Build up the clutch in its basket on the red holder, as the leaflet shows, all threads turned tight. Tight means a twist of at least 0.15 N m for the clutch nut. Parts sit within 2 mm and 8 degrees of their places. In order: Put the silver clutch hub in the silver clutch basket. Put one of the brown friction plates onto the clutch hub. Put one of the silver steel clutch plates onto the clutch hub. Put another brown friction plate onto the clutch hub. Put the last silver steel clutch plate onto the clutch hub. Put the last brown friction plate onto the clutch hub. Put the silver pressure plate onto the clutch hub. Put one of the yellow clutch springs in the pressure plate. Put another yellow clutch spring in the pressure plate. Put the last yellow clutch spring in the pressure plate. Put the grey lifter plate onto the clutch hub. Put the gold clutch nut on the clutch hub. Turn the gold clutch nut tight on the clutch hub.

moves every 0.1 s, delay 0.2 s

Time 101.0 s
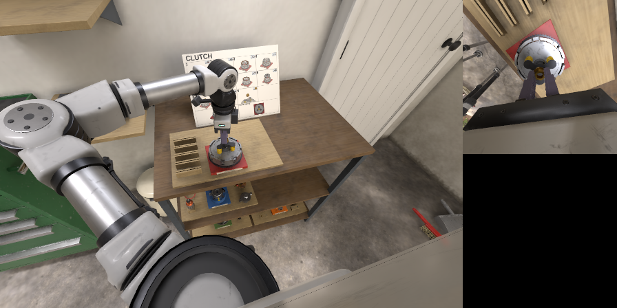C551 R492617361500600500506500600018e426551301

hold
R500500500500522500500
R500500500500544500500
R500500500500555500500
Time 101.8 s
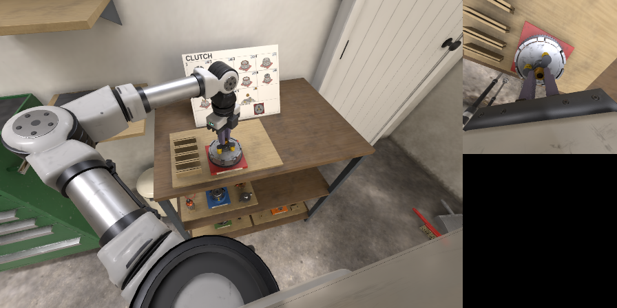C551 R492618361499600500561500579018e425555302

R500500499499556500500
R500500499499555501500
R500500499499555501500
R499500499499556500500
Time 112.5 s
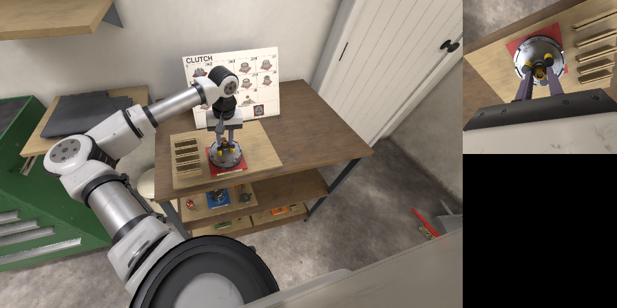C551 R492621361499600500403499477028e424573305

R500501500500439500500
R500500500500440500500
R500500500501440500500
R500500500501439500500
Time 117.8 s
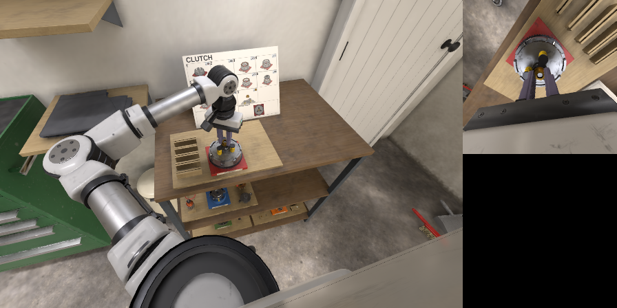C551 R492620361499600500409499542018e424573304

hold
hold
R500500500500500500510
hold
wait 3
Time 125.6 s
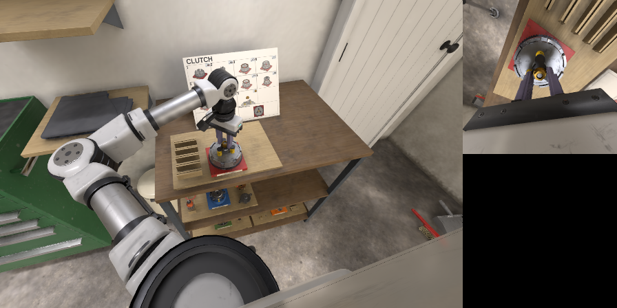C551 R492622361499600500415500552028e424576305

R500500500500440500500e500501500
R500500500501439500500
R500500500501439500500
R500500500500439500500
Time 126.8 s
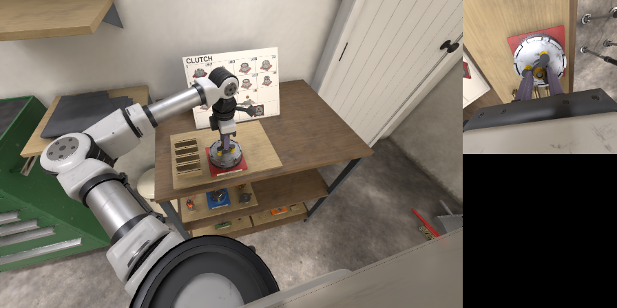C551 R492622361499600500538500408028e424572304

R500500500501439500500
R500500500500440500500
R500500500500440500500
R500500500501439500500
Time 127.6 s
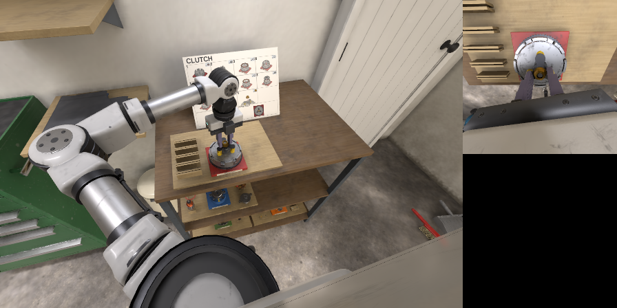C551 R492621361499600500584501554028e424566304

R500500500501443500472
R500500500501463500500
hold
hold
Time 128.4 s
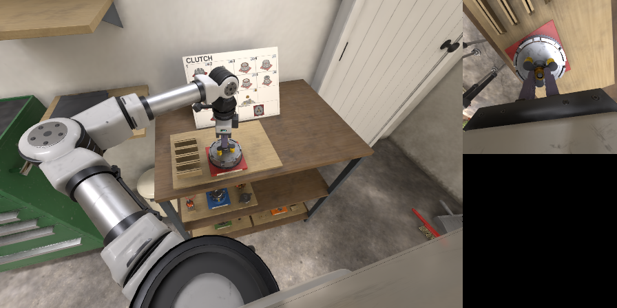C551 R492621361499600500502500600018e424561303

R500500500499521500500e499508501
R500500500499543500500
R500500500499553500500
R500500500499553500500
R500500500499554500500
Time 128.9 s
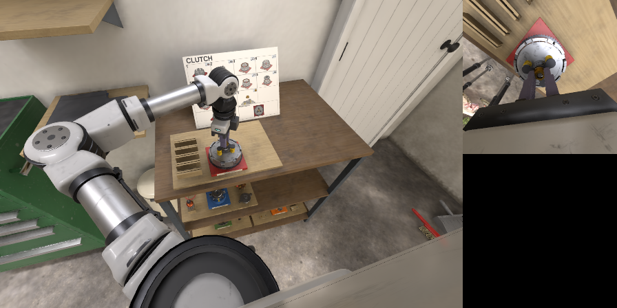C551 R492621361499600500540500592018e424564303

R500500500499554500500
R500500500499554500500
R500500500499554500500
R500501499499554500500e500507501
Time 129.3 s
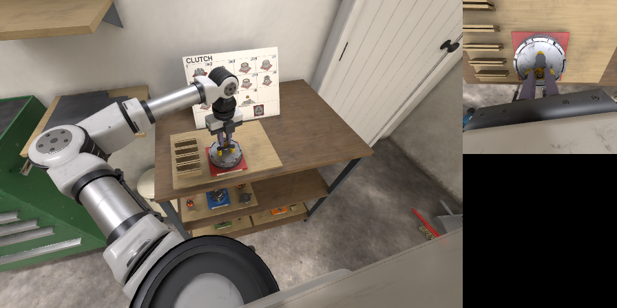C551 R492621361499600500592501538018e424566304

R500501499499554500500
R500501499499554500500
R500501499499554500500
R499501500499553501500e500507501
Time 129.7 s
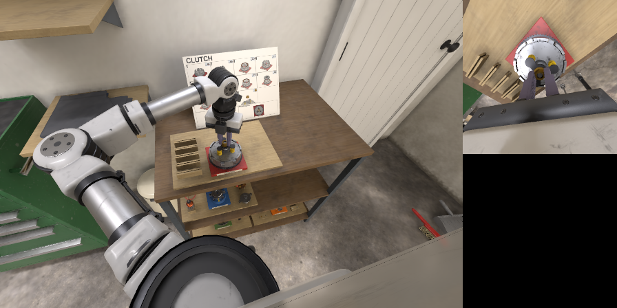C551 R492621361499600500593501463018e424568304

R499501500499553501500
R499501500499554500500
R500501500499554500500
R499501500499554500500
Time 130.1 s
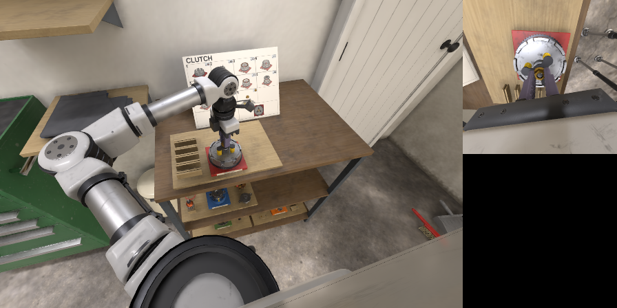C551 R492621361499600500541500409018e424571304

R499501500499554500500
R499501500500554500500
R499501500500554501500e501505501
R499501500499554501500
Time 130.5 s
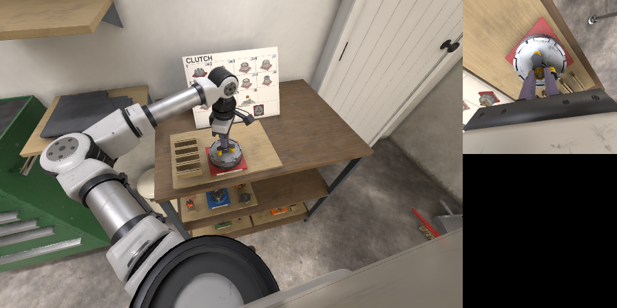C551 R492621361499600500465500406018e424572304

R500501500499554501500
R500501500499554500500
R499501500500554500500
R499501500500554500500
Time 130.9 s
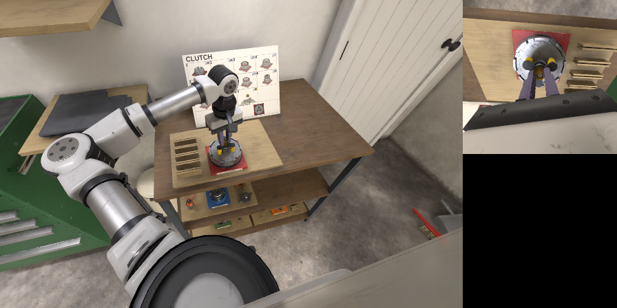C551 R492620361499600500410499457018e424572305

R500501500500550501500
R500501500500533501500
hold
hold
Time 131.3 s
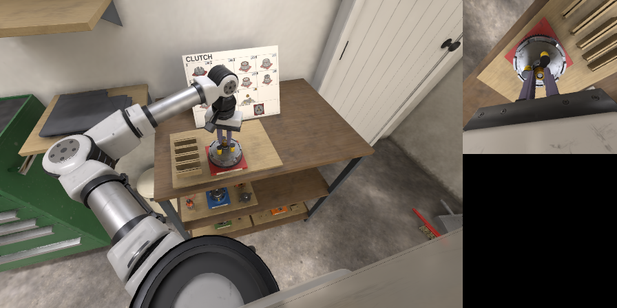C551 R492620361499600500404499527018e424573304

hold
R500501500499501500514
hold
hold
hold
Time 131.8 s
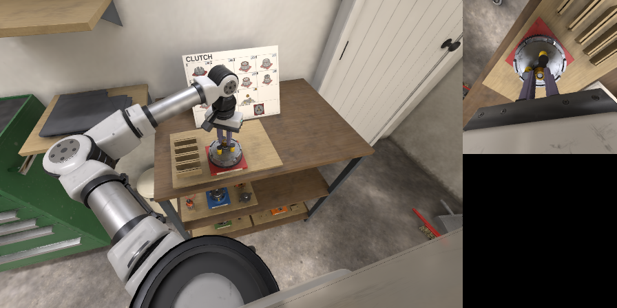C551 R492620361499600500405499532018e424573305

hold
hold
R500493500
R500483500
R500472500
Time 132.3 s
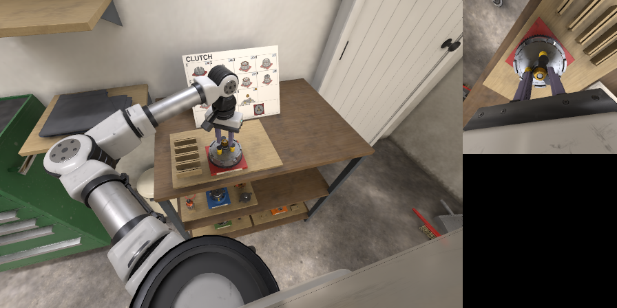C551 R492620361499600499405499533032e424573305

R500465500501500500500e502470498
R500461500e502464496
R500460500e504468497
R501464500
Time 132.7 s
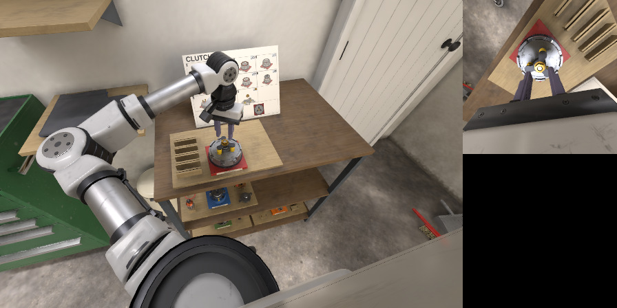C551 R492610361499600500405499532032e425566304

R500470500500499500500
R500480500
R500490500
hold
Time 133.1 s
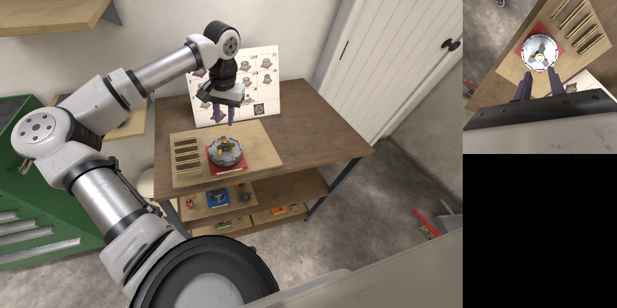C551 R492595361499600501405499532032e426555304

hold
hold
hold
hold
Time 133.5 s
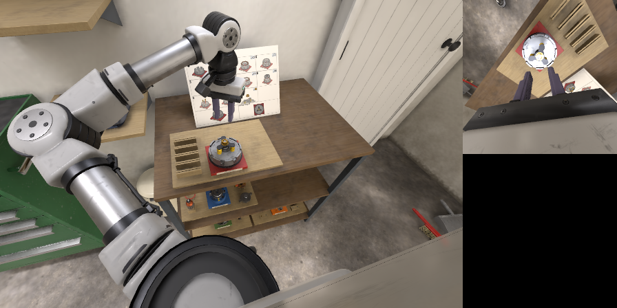C551 R492592361499600501405499532032e427554304

hold
hold
hold
hold
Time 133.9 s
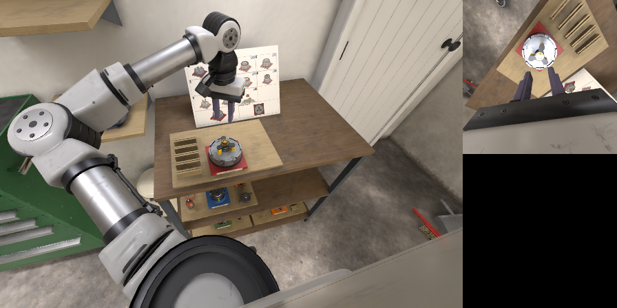C551 R492592361499600501405499532032e427554304

hold
hold
hold
hold
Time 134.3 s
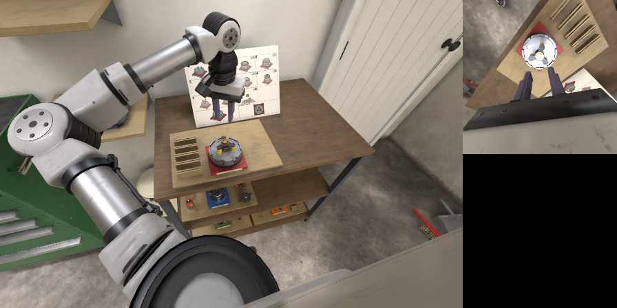C551 R492592361499600501405499532032e427554304

done
